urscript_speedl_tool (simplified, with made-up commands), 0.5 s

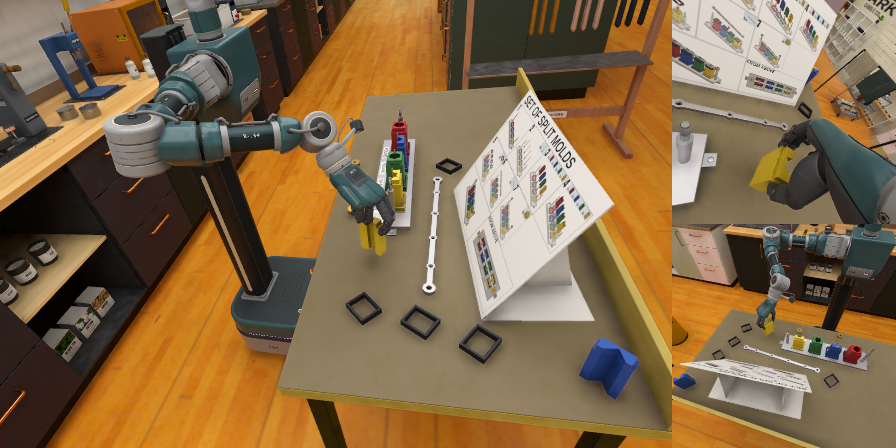R 1 526 645, 0 100 -1, 75 0 -66, 48, tips 15 15 124, 24 78 125, 7 79 125, -10 42 56, -22 41 51. Base. Camera 1481, -9 62 78, 99 14 0

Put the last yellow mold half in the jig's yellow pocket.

speedl(in_tool([0.070, -0.077, -0.053, 0.01, 0.01, -1.17]), a=5)
rq_move(166)
set_thumb([0.000, 0.000, 0.000])
set_index([0.000, 0.000, 0.000])
set_middle([0.000, 0.000, 0.000])
set_ring([0.001, 0.002, -0.002])
set_little([0.000, 0.000, 0.000])
set_base([0.000, 0.000, 0.000])
